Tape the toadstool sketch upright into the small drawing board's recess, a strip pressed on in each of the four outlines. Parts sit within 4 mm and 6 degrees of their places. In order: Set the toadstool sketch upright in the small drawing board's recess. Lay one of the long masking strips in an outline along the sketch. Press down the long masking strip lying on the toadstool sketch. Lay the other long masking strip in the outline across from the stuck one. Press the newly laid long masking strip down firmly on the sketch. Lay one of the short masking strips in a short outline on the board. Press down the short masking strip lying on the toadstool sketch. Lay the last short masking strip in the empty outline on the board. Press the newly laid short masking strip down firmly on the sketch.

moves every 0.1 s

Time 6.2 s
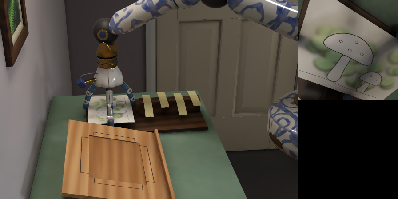C525 R469658562500600500488500599142t500416645i573542645m425543644e543563550

R500487500
R501480499
R501474494500500501500
R502470487
R504471474500500502500
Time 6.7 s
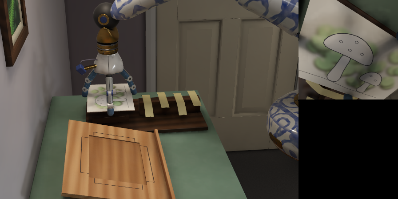C525 R470645558499600500488499599142t500416645i573542645m425543644e546556548

R505476462500500504500
R506481451499500505500
R507484444499500505500
R508488443499500505500
R508492443499500505500
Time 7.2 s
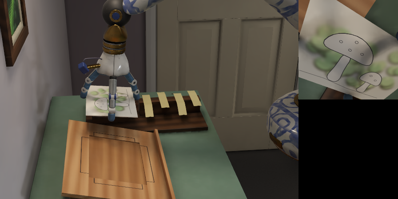C525 R473636532490599499488499599142t500416645i573542645m425543644e554542535

R509498442499500505500
R510503442500500505500
R510508443499500505500
R510511446499500505500e506499477
R508516453499500504500
